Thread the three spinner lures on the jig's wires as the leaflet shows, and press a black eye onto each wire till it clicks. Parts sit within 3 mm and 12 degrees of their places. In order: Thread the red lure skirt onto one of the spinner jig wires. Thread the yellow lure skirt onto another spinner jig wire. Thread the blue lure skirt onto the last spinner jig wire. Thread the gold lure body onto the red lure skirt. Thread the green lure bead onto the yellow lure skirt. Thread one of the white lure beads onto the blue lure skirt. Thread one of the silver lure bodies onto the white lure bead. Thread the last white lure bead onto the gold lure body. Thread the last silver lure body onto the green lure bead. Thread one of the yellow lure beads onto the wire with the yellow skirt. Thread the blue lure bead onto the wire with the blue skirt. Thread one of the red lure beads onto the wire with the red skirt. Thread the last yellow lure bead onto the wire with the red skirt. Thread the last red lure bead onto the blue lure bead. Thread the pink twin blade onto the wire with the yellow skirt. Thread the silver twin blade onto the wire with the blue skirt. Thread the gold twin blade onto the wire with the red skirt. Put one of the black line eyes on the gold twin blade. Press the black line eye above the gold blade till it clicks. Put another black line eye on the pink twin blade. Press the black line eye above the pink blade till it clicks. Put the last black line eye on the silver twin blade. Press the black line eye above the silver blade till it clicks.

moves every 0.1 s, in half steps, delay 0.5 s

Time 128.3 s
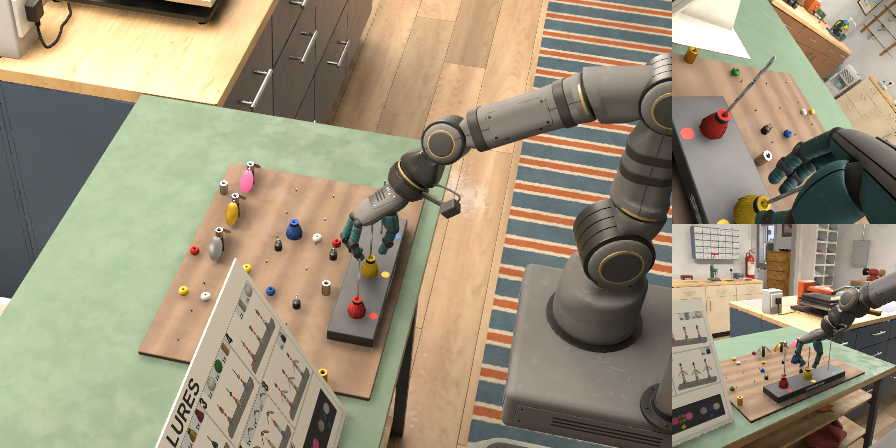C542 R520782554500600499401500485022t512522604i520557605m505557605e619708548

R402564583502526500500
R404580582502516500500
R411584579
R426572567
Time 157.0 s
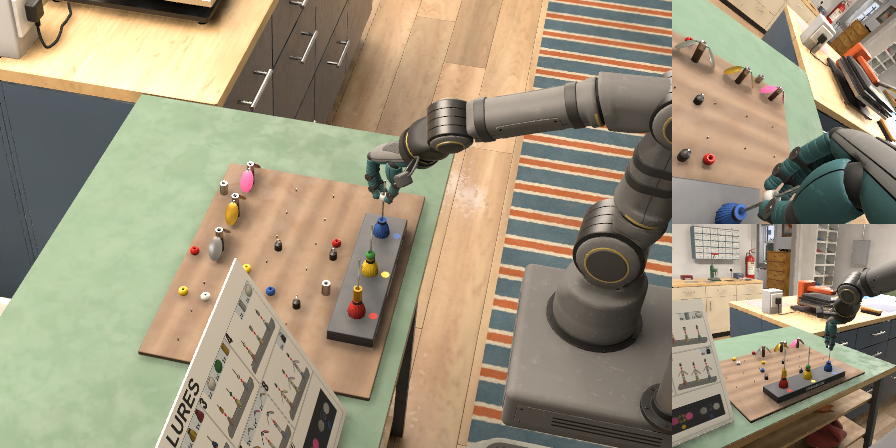C542 R526780576500600500434500575006t514530604i520549606m505549605e617708542

Rt500498500i500503500m500503500
Rt500495500i500506500m500506500
Rt500494500m500506500
hold
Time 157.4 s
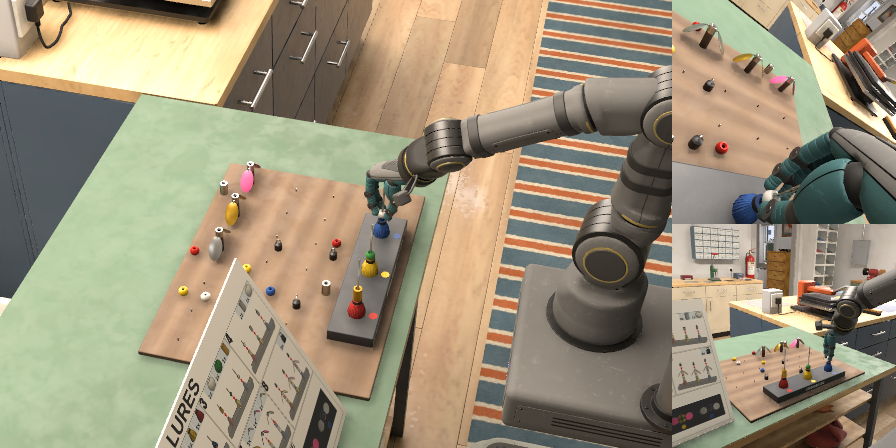C542 R526786576500600500434500575009t513529605i520550606m505550605e615708542

hold
hold
R498482501500498500500
R498460501500496500500
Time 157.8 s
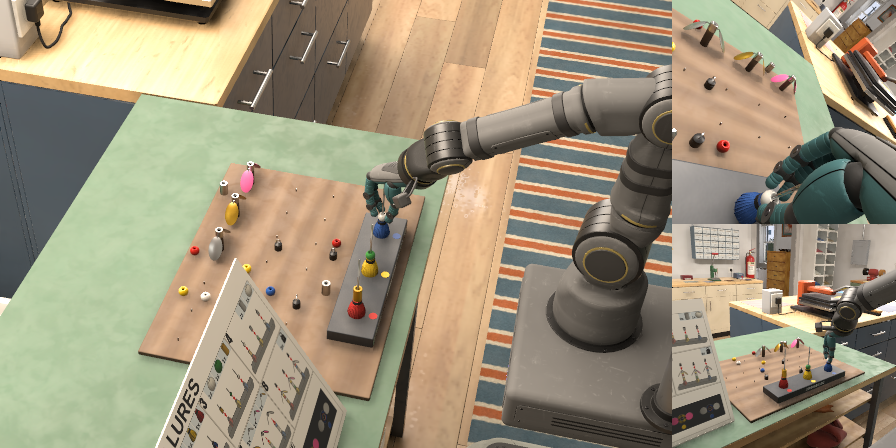C542 R526787576500600500434500575016t513525605i520554606m505554605e615708542

R498424501500488502500
R497394503500482500500
R479378509500476500500
R458378521500472500500
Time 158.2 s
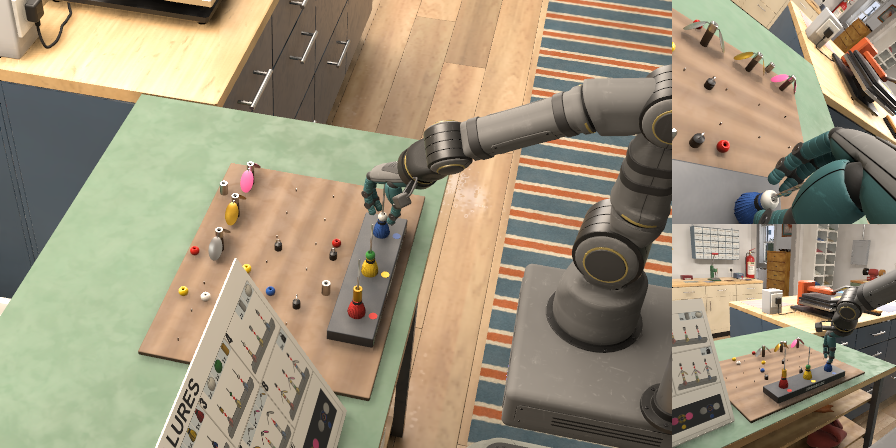C542 R526786576500600500434500575023t513522605i520557606m505557605e615708542

R424406535500470500500
R398438548500470500500
R380478556500470500500
R371508560500470500500
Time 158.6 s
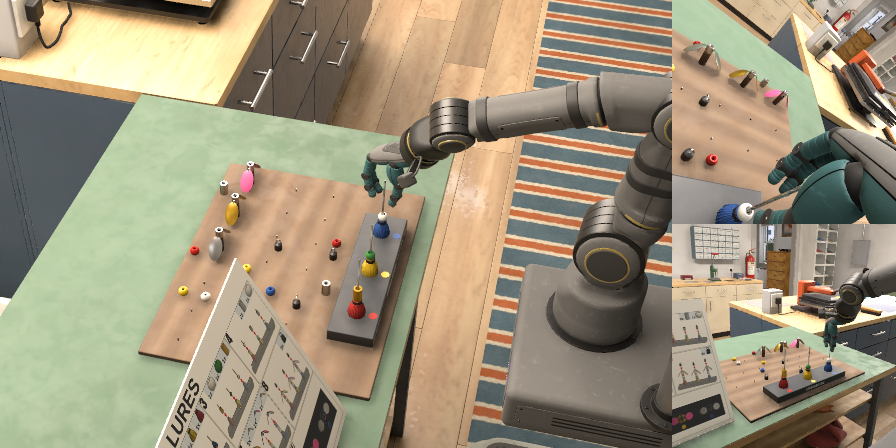C542 R525772576500600500428500569023t513522605i520557606m505557605e620709542

R373536560500470502500
R377556559500472502500
R382570556501478502500
R384576555501484502500
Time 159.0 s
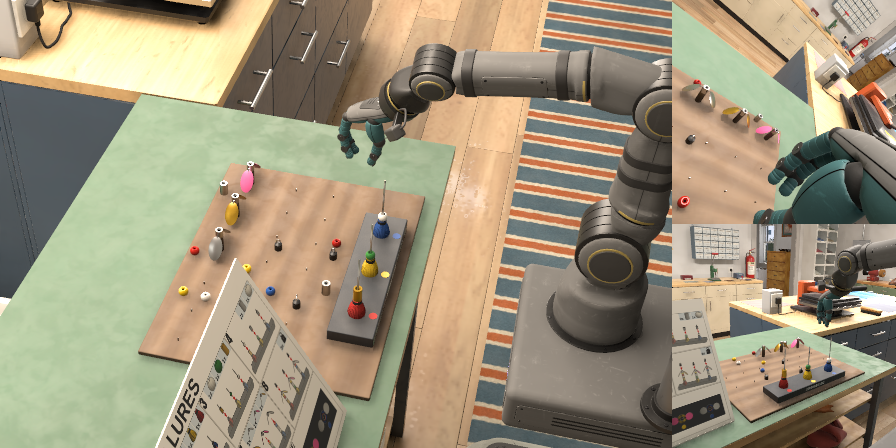C542 R511760582500600500418501557023t513522605i520557606m505557605e609707547

R384580555
R384580555
R385580553
R389578550
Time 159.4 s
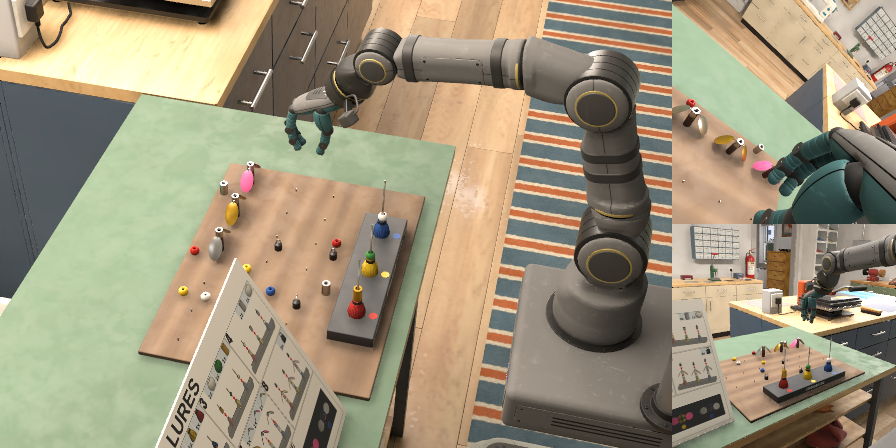C542 R492766591501600499410501543023t513522605i520557606m505557605e589711554

R408566542
R431550531500500502500
R460530519
hold
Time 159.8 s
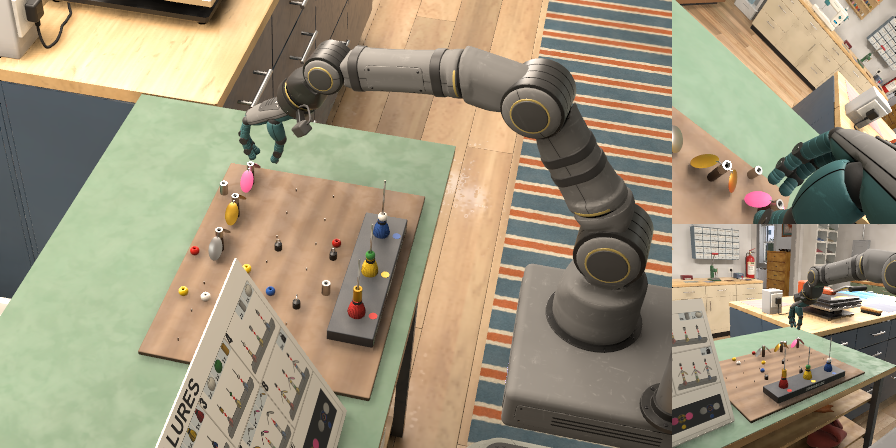C542 R473778599501600500408501540023t513522605i520557606m505557605e570722561

R493506504
hold
hold
hold
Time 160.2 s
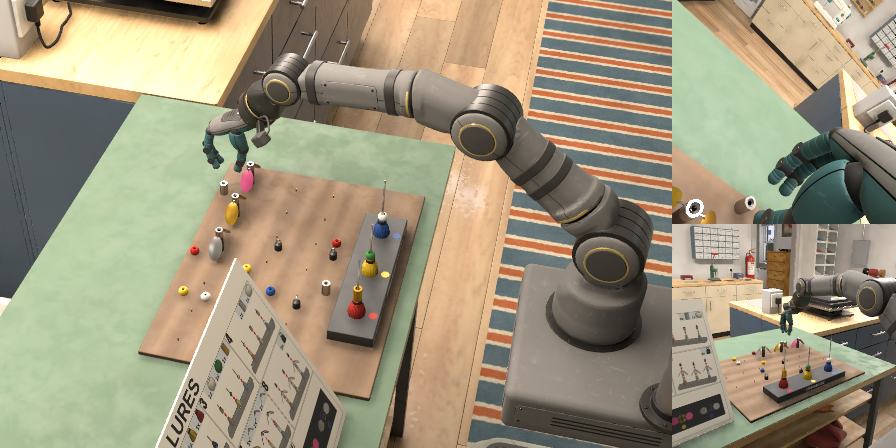C542 R461787605501600500408501539023t513522605i520557606m505557605e558736567

R502510500
R502524500
R502540500
R500550502
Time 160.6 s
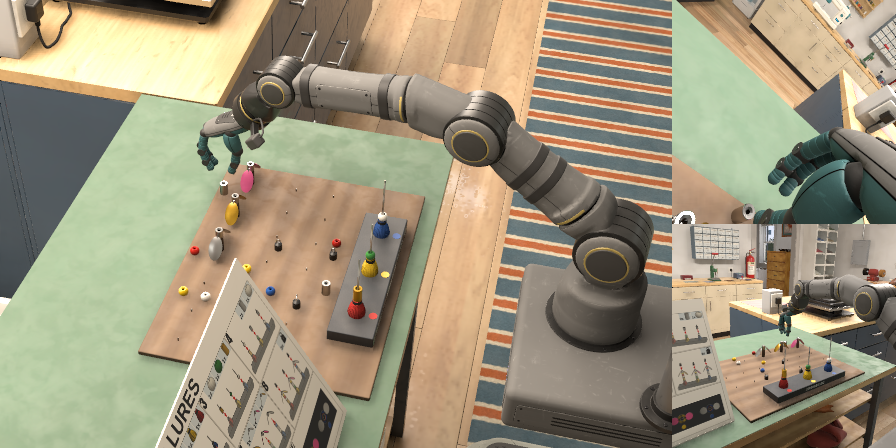C542 R460788605500600500408500540023t513522605i520557606m505557605e557738567

R500550502
R500542502t500505500i500496500m500497500
R500528500t500507500i500493500m500495500
R500518500m500495500
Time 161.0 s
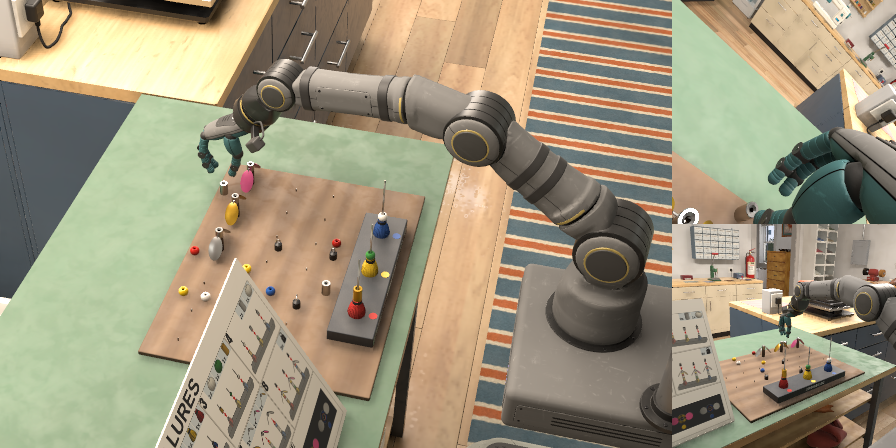C542 R460791605500600500408500540023t513522605i520557606m505557605e557738567

Rt499506500i500493500m500494500
Rt499506500i500493500m500494500
Rt500506500i500493500m500494500
Rt500503499i499496499m500499499
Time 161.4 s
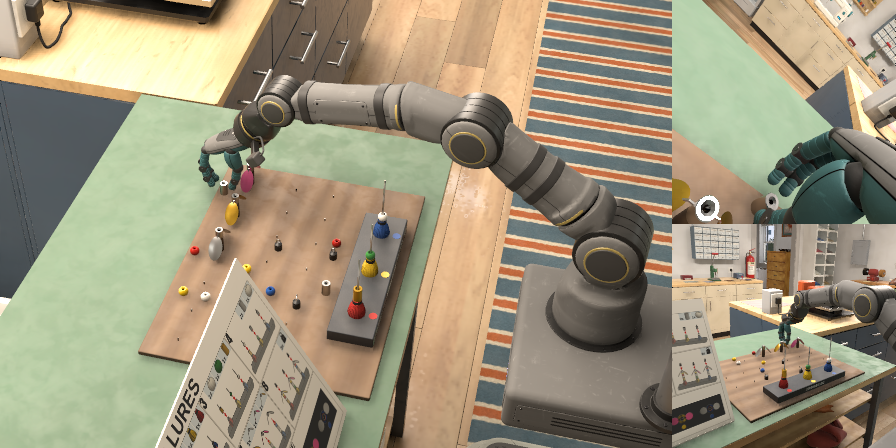C542 R460798605500600500408500540017t513525605i520554606m505555606e556739568

Rt501506498m500498498
hold
hold
Rt501505498
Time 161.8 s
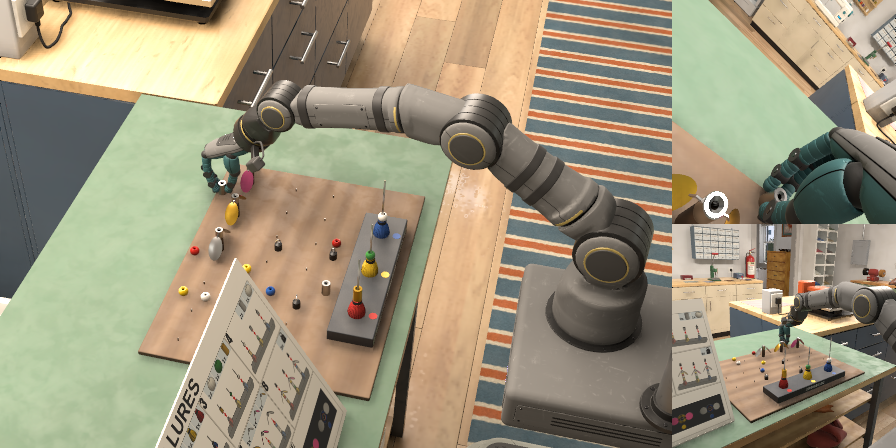C542 R460799605500600500408500540006t512530606i521547607m505550606e556739568

R502500500
hold
hold
hold
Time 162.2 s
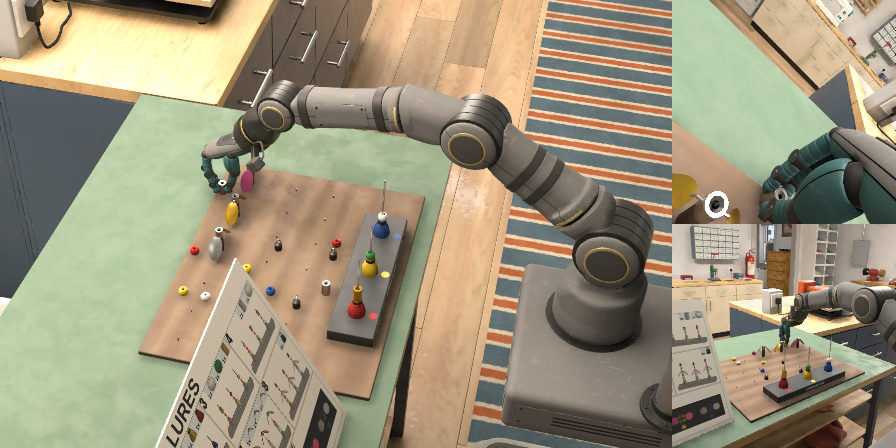C542 R460799605500600500408500540006t513530605i520547606m505550605e556739568

R502484500
R507466498
R530446487500496500500
R560436473500494500500
R587434461500492500500
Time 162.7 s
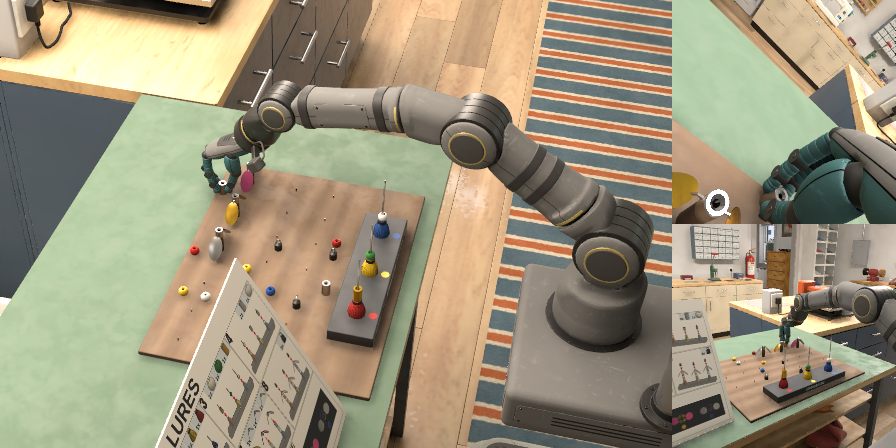C542 R460799605500600500408500540006t513530605i520547606m505550605e556739568

R606436453500492500500
R613440449500492500500
R615442447500492500500
R615444447499492498500
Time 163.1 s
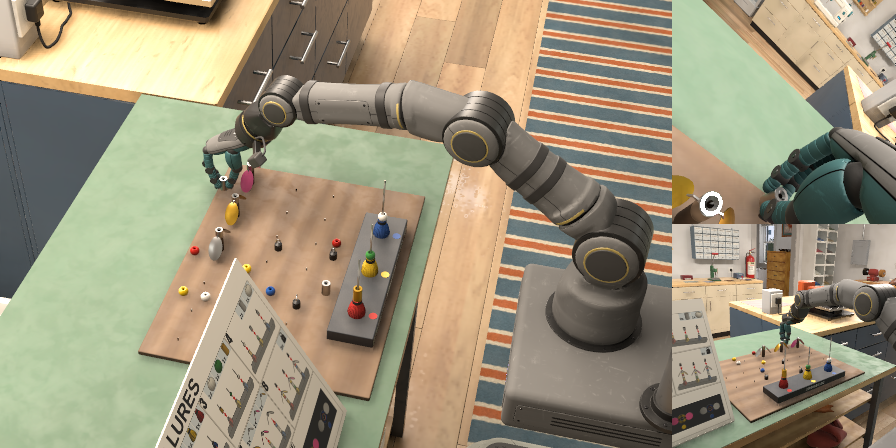C542 R462794604500600500408500539006t513530604i520547606m505550605e560733566

R617444448499490498500
R617444448499490498500
R617444448499490498500
R615444447499492498500
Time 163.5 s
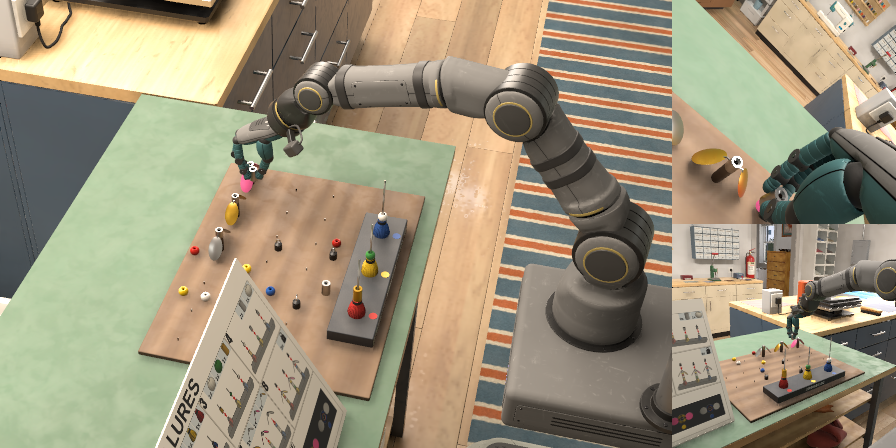C542 R478784597499600500406499535006t513530604i520547606m505550605e576717560

R615444447499492498500
R613444447499492498500
R609448450500492498500
R590456460500492498500
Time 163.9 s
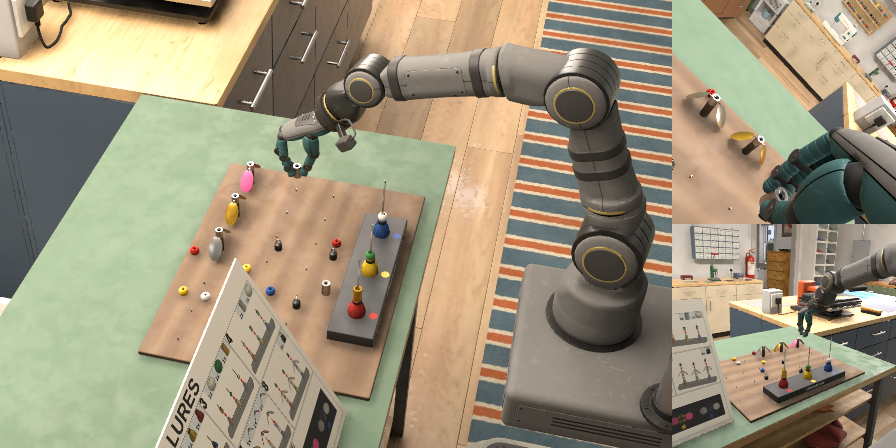C542 R496775589499600500405499530006t513530604i520547606m505550605e595709553

R567468471
R539480483499496498500
hold
hold
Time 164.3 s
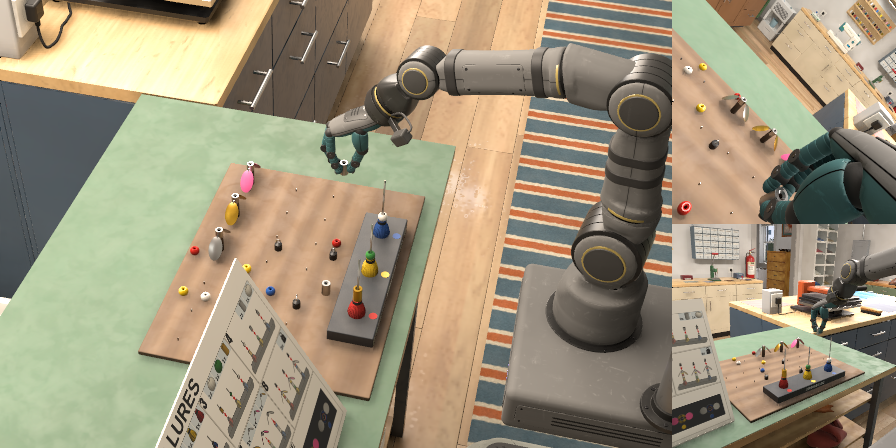C542 R514767581499600500404499526006t513530604i520547606m505550605e614708544

hold
hold
hold
hold
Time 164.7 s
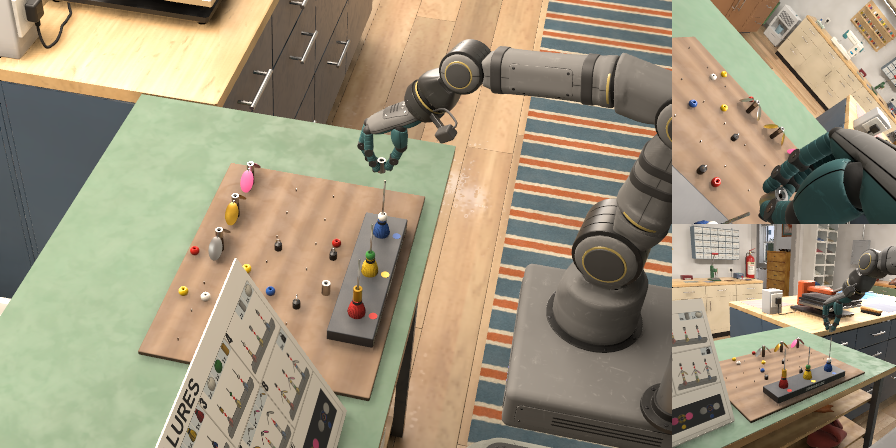C542 R525762576499600500403499523006t513530604i520547606m505550605e623709540

R498500501
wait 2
R498512501
R498522501
R498530500
R500532500
R500536500
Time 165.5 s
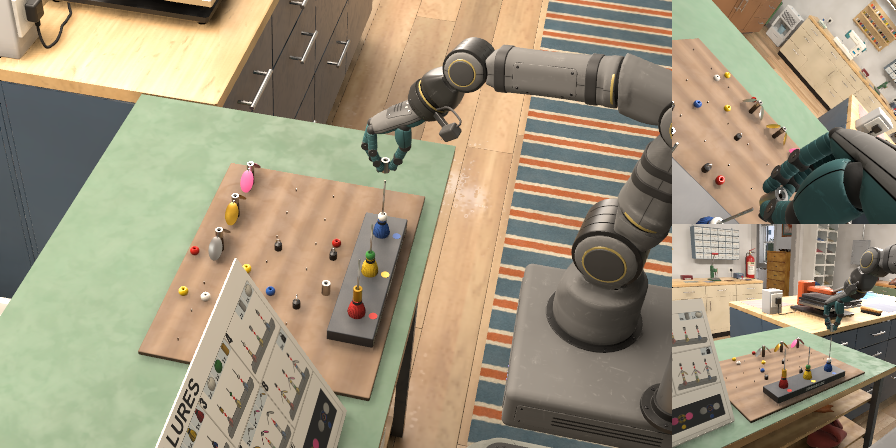C542 R525761576500600500403500523006t513530604i520547606m505550605e622709540

R500544502
R498562501
R498576501
R498576501
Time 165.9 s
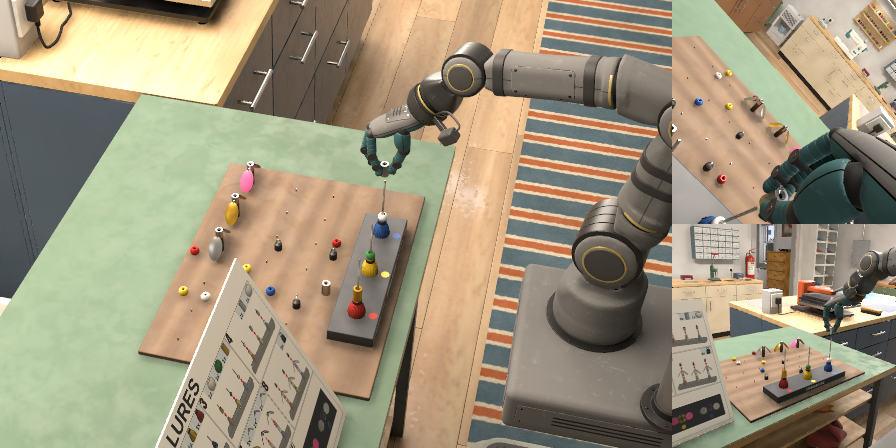C542 R525765576500600500403500523006t513530604i520547606m505550605e622709540

R500564502t500504499m500499500
R500544502t500501500i500499500m500499500
R500528500t500499500i500501500m500501500
Rt500499500i500502500m500502500
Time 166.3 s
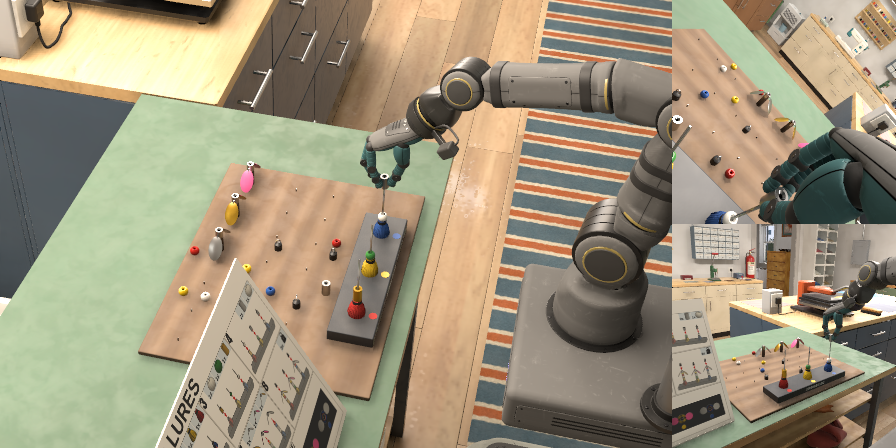C542 R525772576500600500403500523006t513530605i520547606m505550605e621709541

Rt500498500i500503500m500503500
R498502501t500498500i500503500m500503500
Rt500495500i500507500m500506500
Rt500494500i500508500m500506500
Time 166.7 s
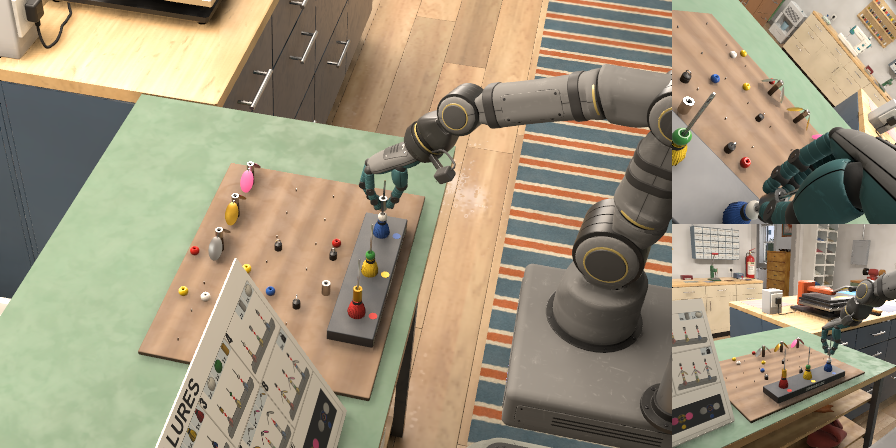C542 R525782576500600500403500523007t512529605i520547606m505550605e618708543

Rm500504500
Rm500501500
Ri500501499
R500490500
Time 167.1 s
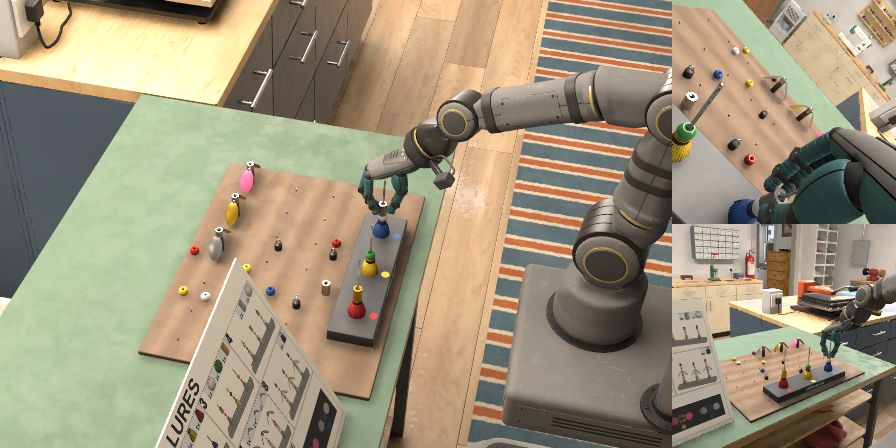C542 R525783576500600500403500523012t512527605i520550606m505553605e618708543

R500472500500496500500
R500442502500488500500
R500406502500476500500
R485386494500464500500
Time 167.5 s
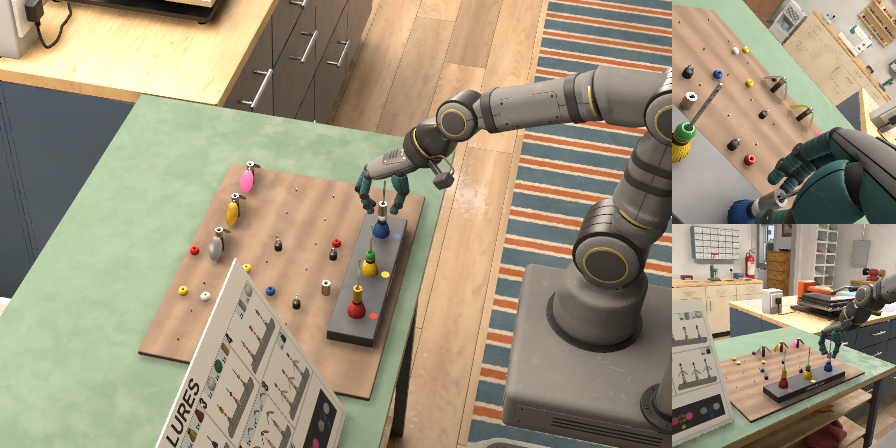C542 R525783576500600500403500523023t512521605i520557606m505557605e618708543

R459384482500458500500
R427410468500454500500
R398448455498454500500
R380488444498452500500
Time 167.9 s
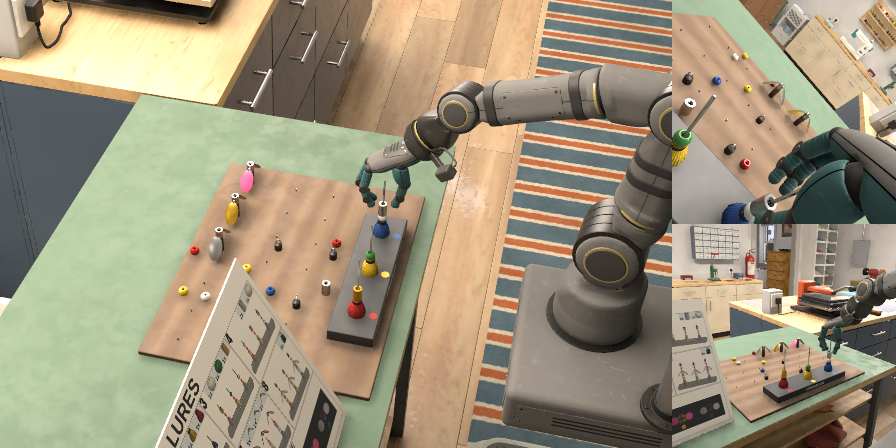C542 R525776576500600500402500518023t512521605i520557605m505557605e620709543

R370518440500452500500
R371540438500452502500
R374556441500454502500
R378568442500460502500
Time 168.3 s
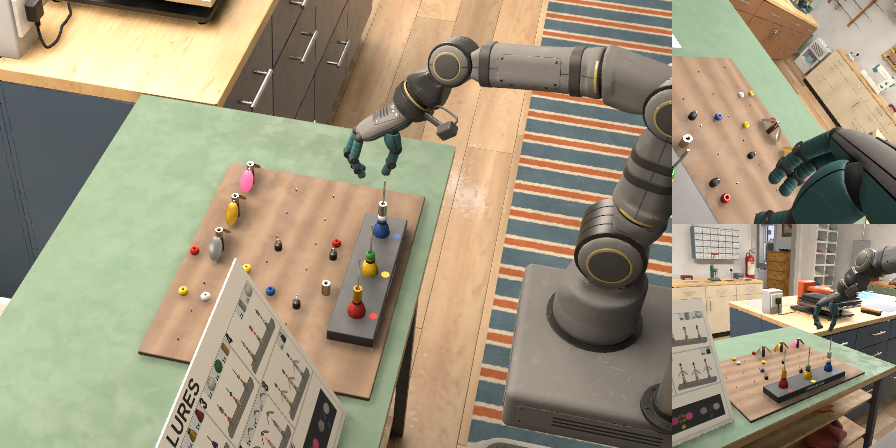C542 R517760572500600500400500495023t512521605i520557605m505557605e614708546

R380574444500468502500
R382576443500480502500
R382576445
R384576443
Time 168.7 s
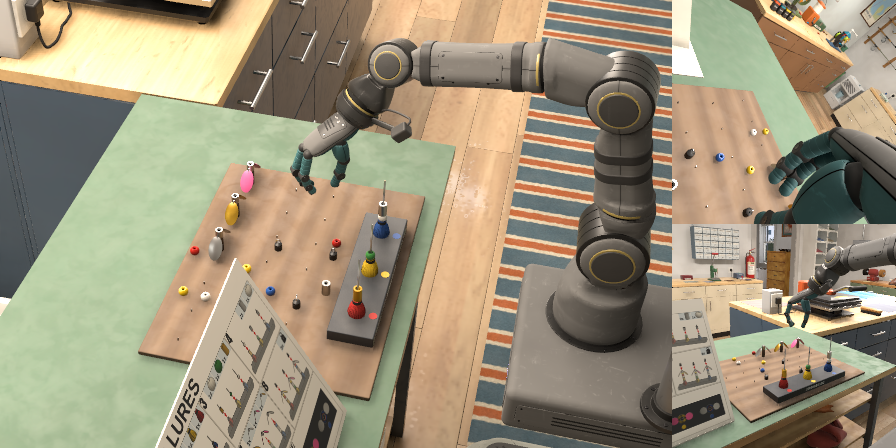C542 R497764562501600500405501469023t512521605i520557605m505557605e595709550

R384574445
R397568451
R417554462
R444538474
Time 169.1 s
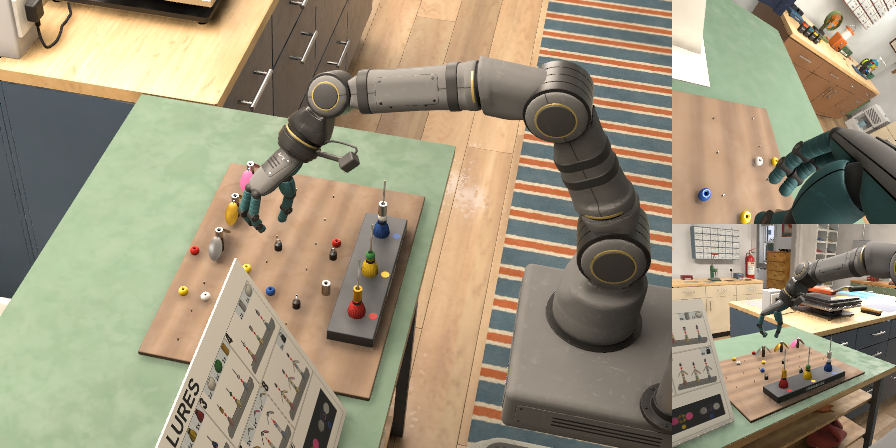C542 R478776553501600500410501455023t512521605i520557605m505557605e575717552

R468520488
R487508495500500502500
hold
hold
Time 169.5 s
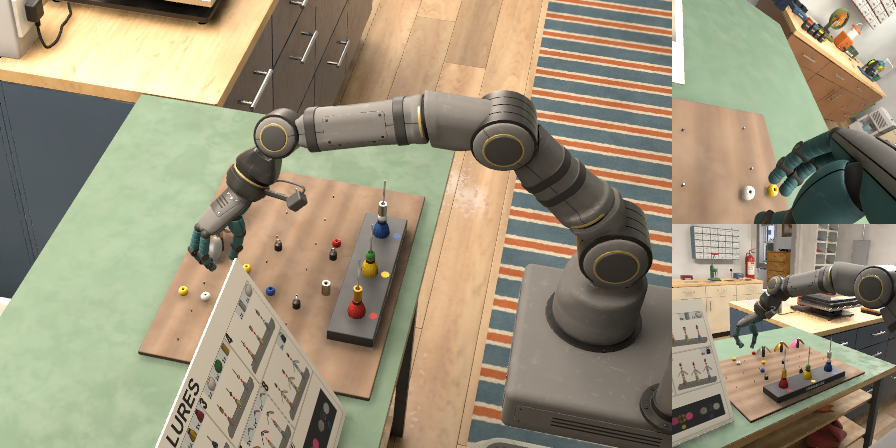C542 R461786545501600500411501455023t512521605i520557605m505557605e560729551

hold
hold
hold
hold
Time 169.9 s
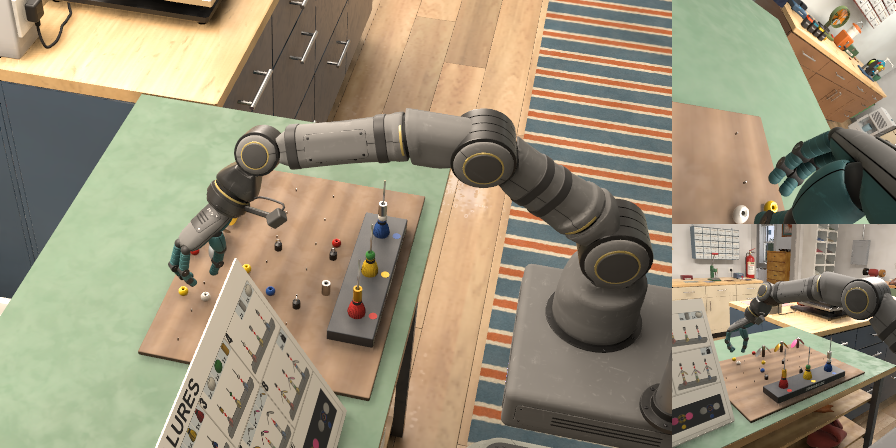C542 R457789543500600500411500455023t512521605i520557605m505557605e557733550

R501498504
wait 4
R500510500
R502524500
R502540500
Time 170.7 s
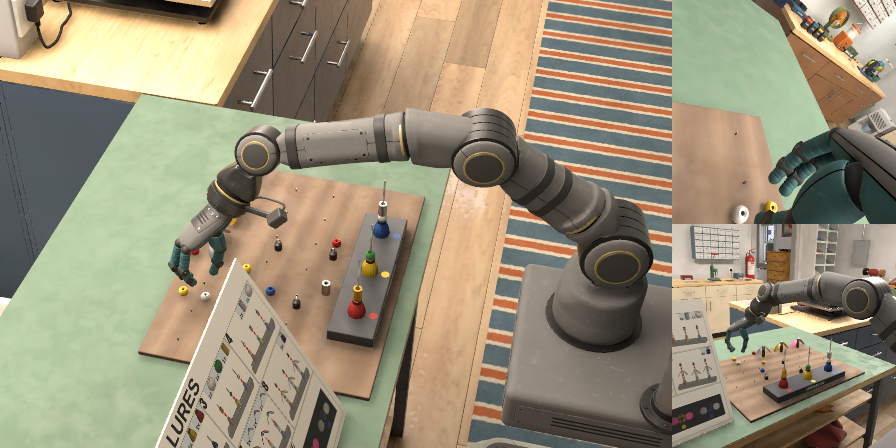C542 R457789543500600500411500455023t512521605i520557605m505557605e557733550

R502550500
R502550500
R502542500t500504499i500498500m500497500
R500530500t500506499i500496500m500495500
R500518502t500506500
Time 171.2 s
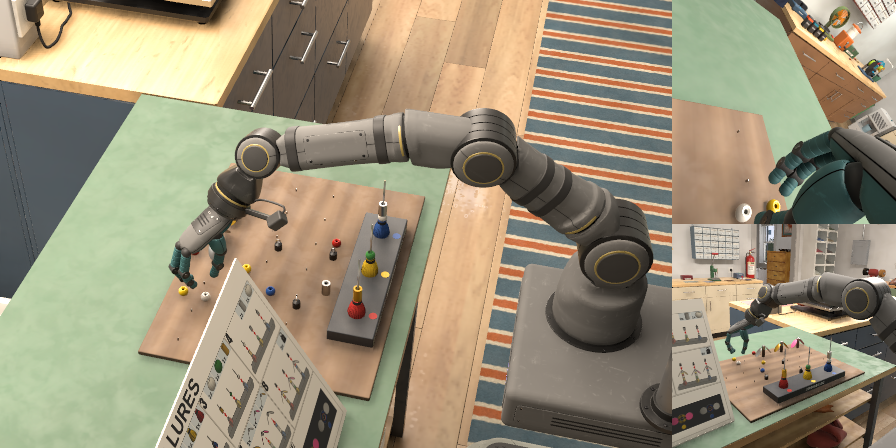C542 R457792543500600500411500455023t512521605i520557605m505557605e556733551

R500508502i500496500m500495500
Rt500503500i500496500m500495500
Rt500504500i500496500m500495500
Rt500505500i500496500m500495500
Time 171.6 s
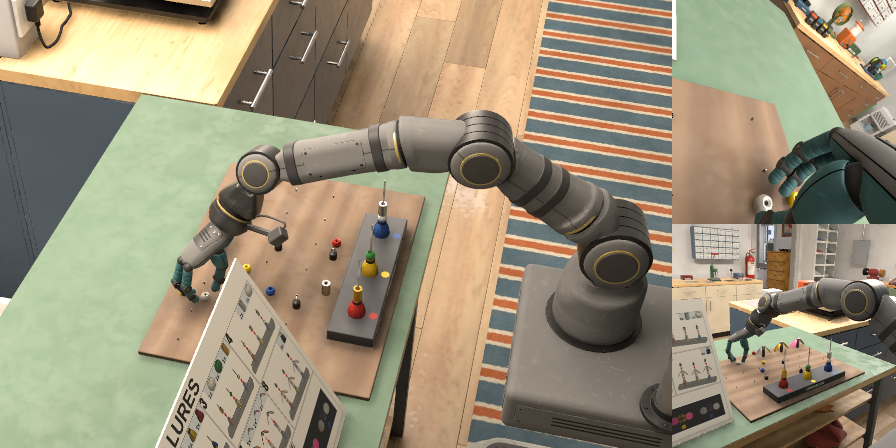C542 R458799543500600500411500455019t512524604i520556605m505555605e556735551

Rt501500500m500499500
Rt501504499i499499500m500498499
R502492500t501508497i499497499m500497498
R502478500i499498499
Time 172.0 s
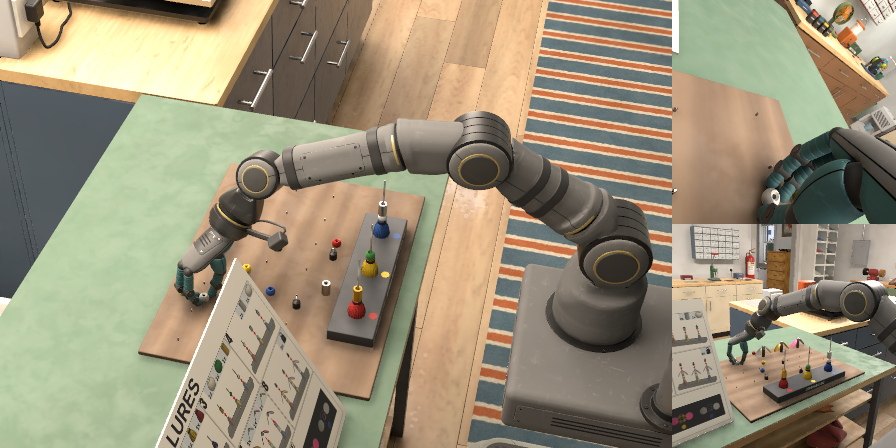C542 R457800543500600500411500455010t512528605i521551605m505549605e555735551

R517458498t500509497i499495498m500496498
R543438494
R575430487
R599428483
R612430479
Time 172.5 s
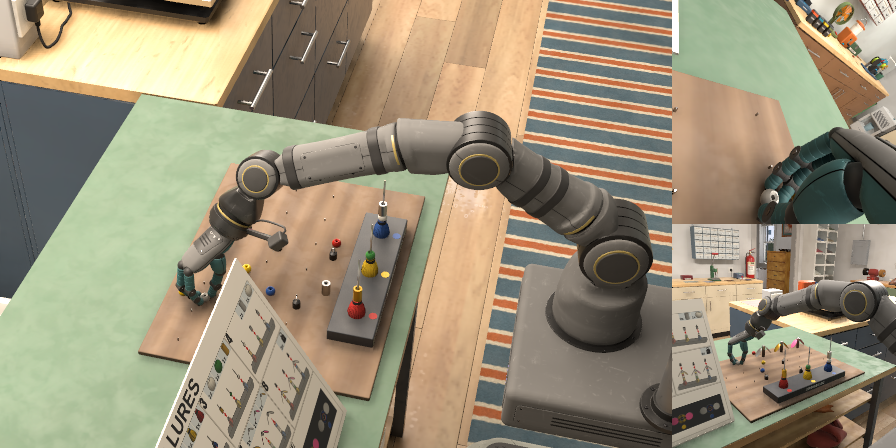C542 R457800543500600500411500455008t513529605i520550606m505548605e556735551

R618432479
R621432477
R621434477
R621434477
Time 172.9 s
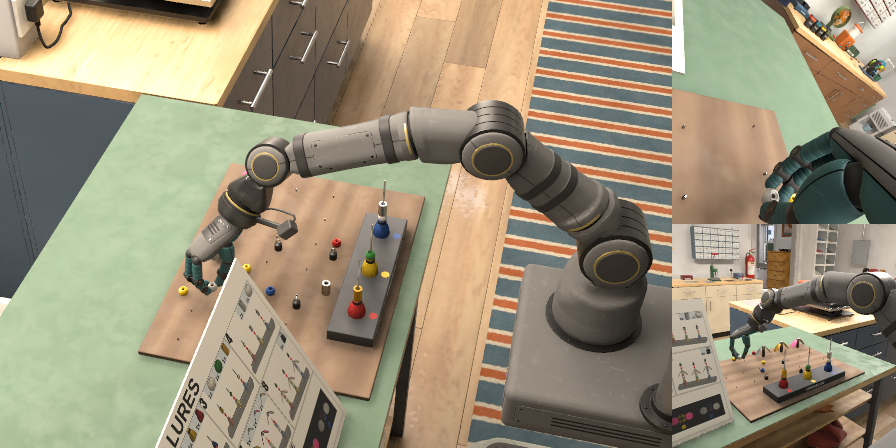C542 R464791542500600500411500455007t512530604i520550605m506548605e565724550

R621436477
R619436477
R616436478
R603444481
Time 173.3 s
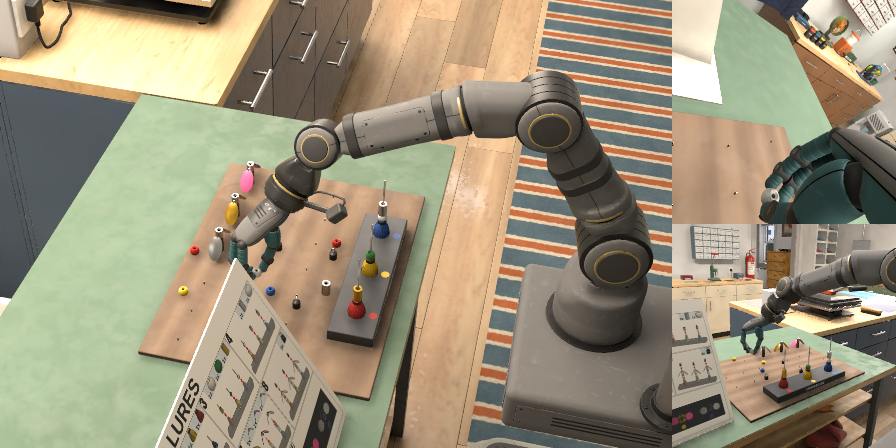C542 R483780538499600500411499455007t512530604i520550605m506548605e583713548

R582454485
R554470490
R528484494
hold
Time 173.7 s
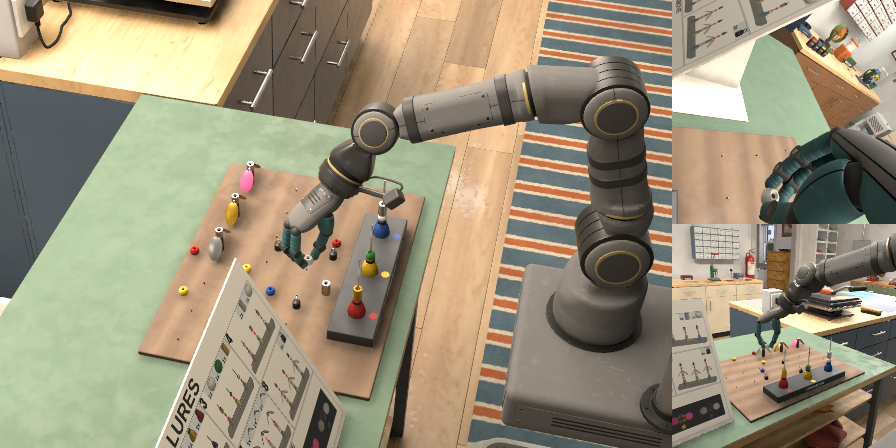C542 R501770535499600500411499455006t512530604i520550605m506547605e603708547

R504498501
Rt502507498
hold
hold
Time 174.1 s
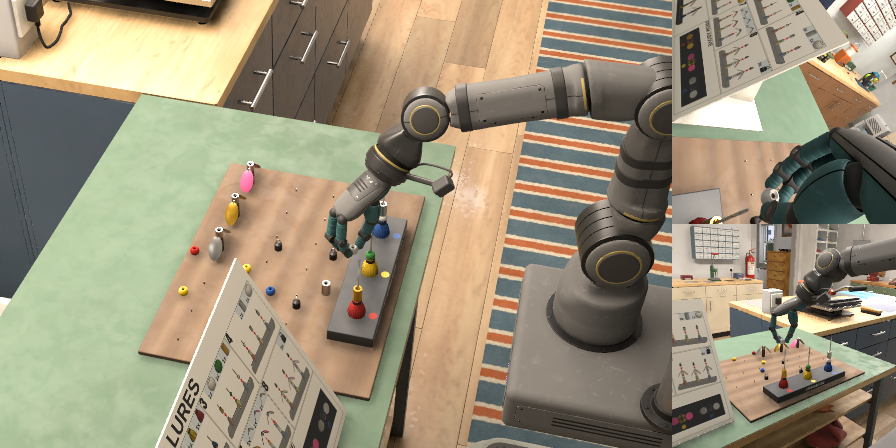C542 R514763532499600500411500455006t512530604i520550605m506547605e614708546

R499508504
R499518506
R499526506
R499528506
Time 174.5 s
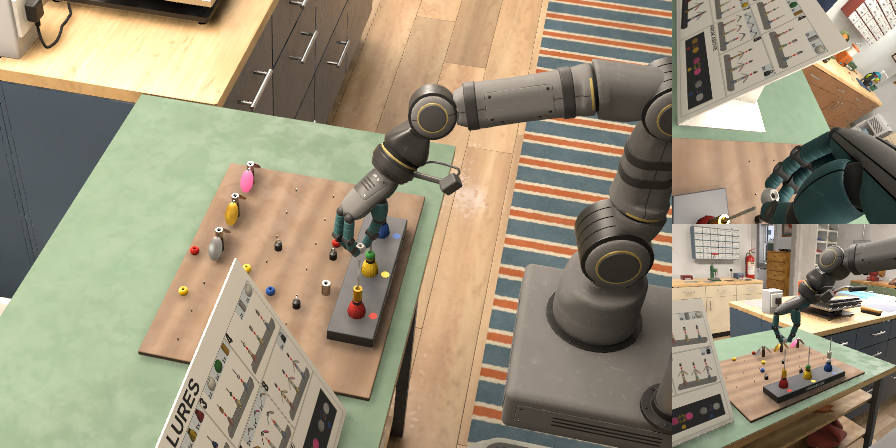C542 R515763532500600500411500455006t512530604i520550605m506547605e615708546

R497530503
R500536502
R498552501m500498500
R500566502
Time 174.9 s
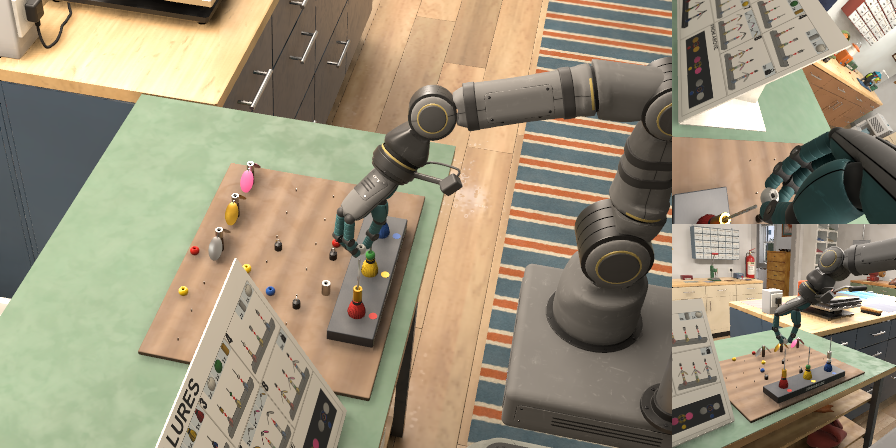C542 R515764532500600500411500455006t512530604i520550605m506546605e615708546

R500568502
R500556502t501506498i499496499m500499499
R500538500t500502500i500499500
R500524500t500499500i500501500m500501500
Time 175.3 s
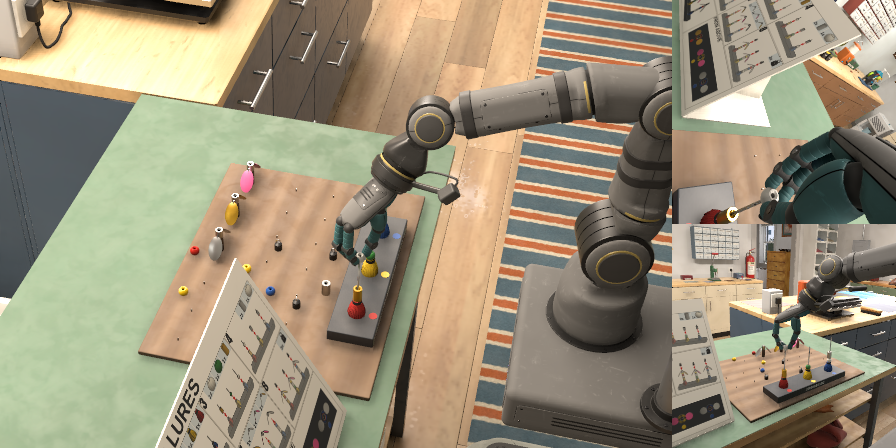C542 R515769533500600500411500455006t512530604i520550605m506546604e614708546

Rt500498500i500501500m500501500
Rt500498500i500502500m500502500
Rt500498500i500503500m500503500
Rt500495500i500506500m500508500
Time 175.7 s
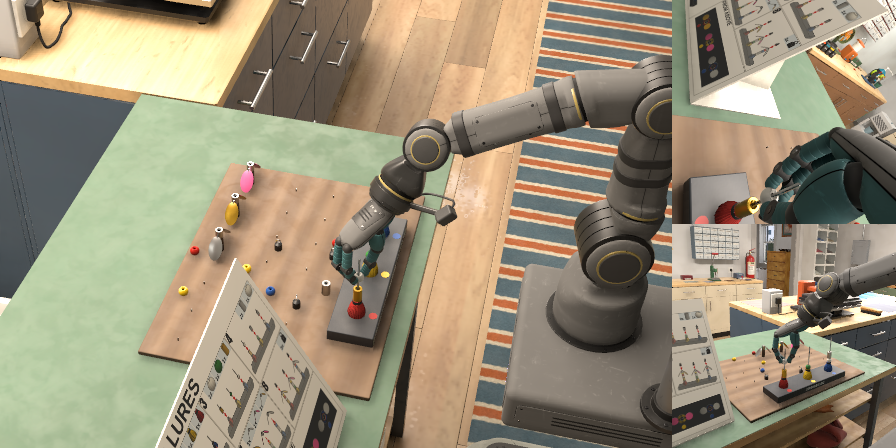C542 R515779533500600500411500455006t512530604i520550605m506547605e611707547

Rt501494500i500504500m500510500
Rm500507500
hold
R500490502500498500500t500499500
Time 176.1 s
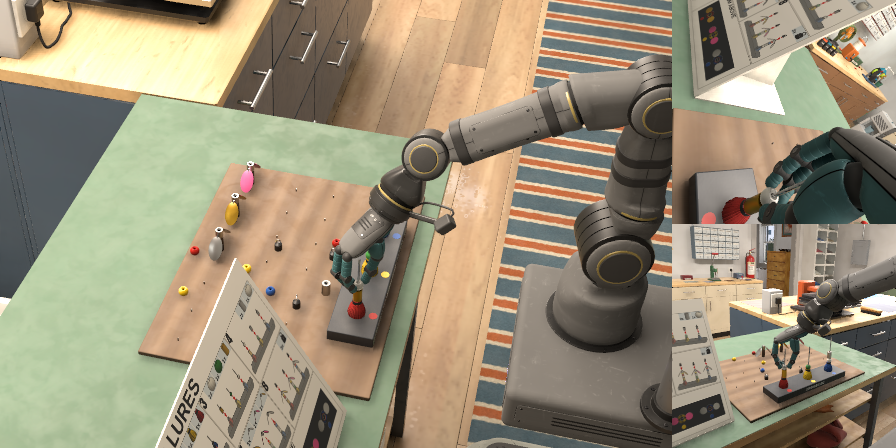C542 R515781533500600500411500455010t512527604i521552606m506548605e610707547

R500472502500494500500
R497444505500486500500
R491416512500472500500
R479432528498460500500
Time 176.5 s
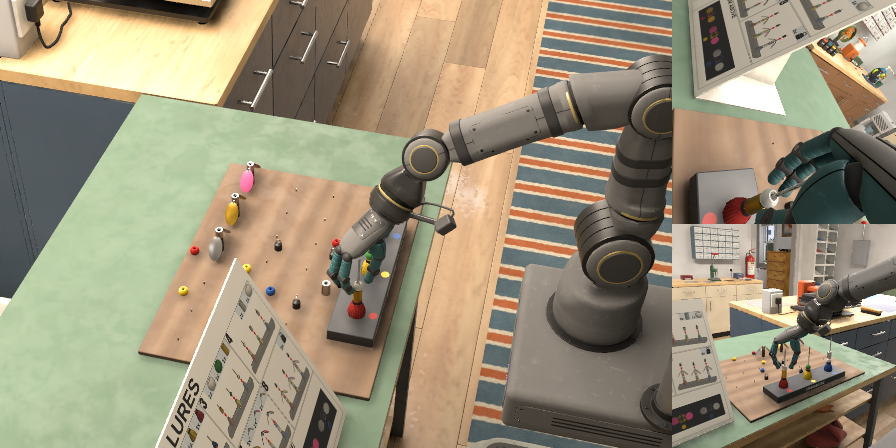C542 R515781533500600500411500455022t513522604i521557606m506557605e610707547

R465486545498452500500
R455546559498448500500
R449586566500448500500
R453594561500452502500
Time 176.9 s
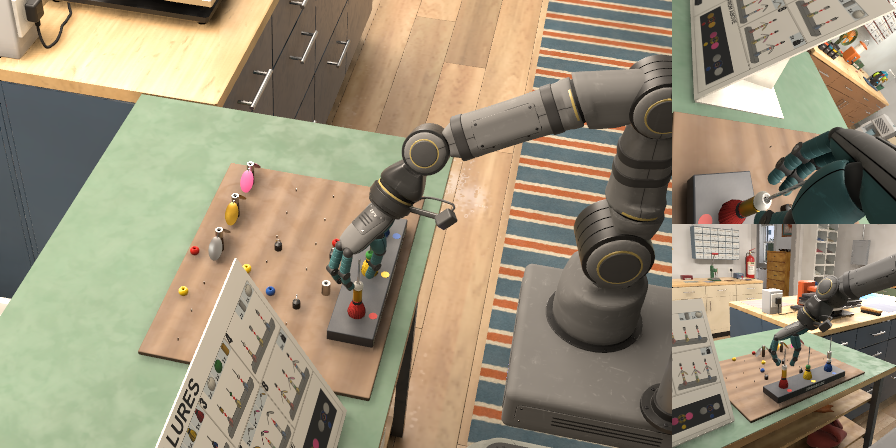C542 R515776533500600500413500451023t513521604i521557606m506557605e611708547

R461582550500462502500
R473558535500474502500
R487532520
hold
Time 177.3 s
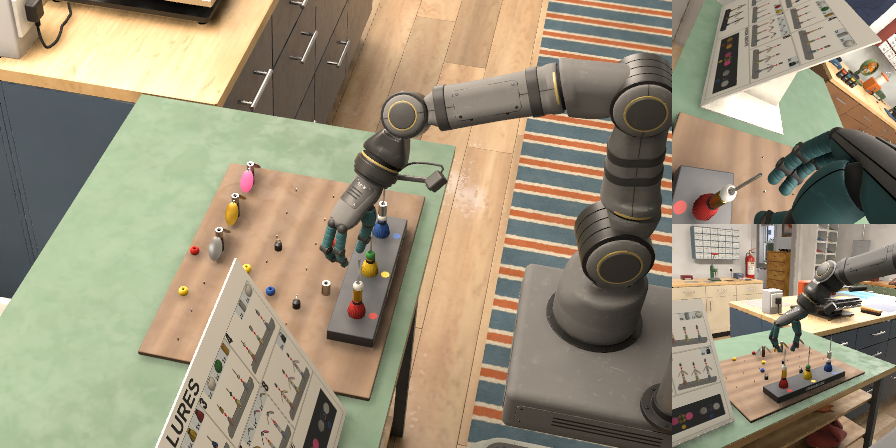C542 R510774539501600500428500431023t513521604i521557606m506557605e598708548

hold
R500500502500498500500
hold
hold
